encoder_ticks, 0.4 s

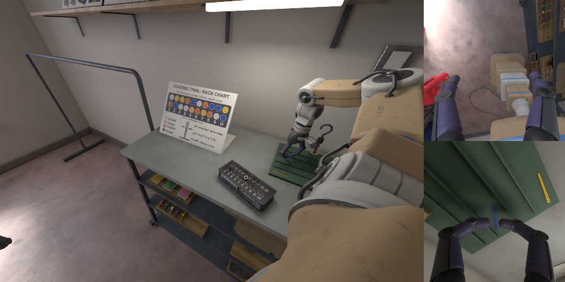R joints 12 103 -34 76 -70 19 10, 207 -687 857, 1 1 -100, 44 90 1, 14, tips 0 -15 130, 0 15 131. L joints 140 14 -121 92 -72 45 -107, 400 177 1058, 0 0 -100, 0 -100 0, 126, tips 0 75 146, 0 -74 147. Torso joints 450. Base. Head -45 36. Camera 87 -65 1334, 57 -57 -59, -71 -71 0
2184,3221,1664,2909,1256,2260,2163,14,0,-15,130,0,15,131,3638,2204,674,3095,1230,2565,829,126,0,75,146,0,-74,147,450,0,0,2048,1536,2459

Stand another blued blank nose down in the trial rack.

2153,3216,1689,2900,1258,2258,2355,13,0,-15,130,0,15,131,3640,2204,674,3094,1230,2566,828,126,0,75,146,0,-74,147,449,0,0,2048,1536,2459
